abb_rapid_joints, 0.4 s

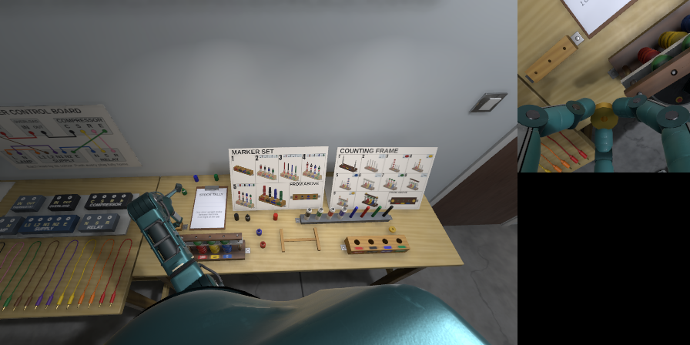R joints -4 20 90 -10 -71 -166, 554 18 991, 0 0 -100, -98 18 0, 22, tips 0 -19 151, 16 9 151, -17 10 151. Torso joints 838. Base. Head -35 52. Camera 88 -44 1727, 51 -35 -79, -57 -82 0
MoveAbsJ [-4.4,19.9,90.2,-9.8,-71.1,-165.5], vmax, fine, tool0;
g_MoveTo 21.8;
Set_thumb [0.0,-18.6,151.4];
Set_index [16.4,9.5,151.4];
Set_middle [-17.4,10.0,151.3];
Set_torso [838.3];
Set_base [0.0,0.0,0.0];
Set_head [-34.9,52.0];

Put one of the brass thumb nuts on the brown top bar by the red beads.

MoveAbsJ [-4.5,20.8,88.3,-10.0,-70.4,-165.3], vmax, fine, tool0;
g_MoveTo 7.2;
Set_thumb [0.0,-11.3,148.3];
Set_index [7.3,4.4,147.3];
Set_middle [-7.4,2.5,146.3];
Set_base [-44.5,0.8,-2.1];
Set_head [-34.8,52.0];
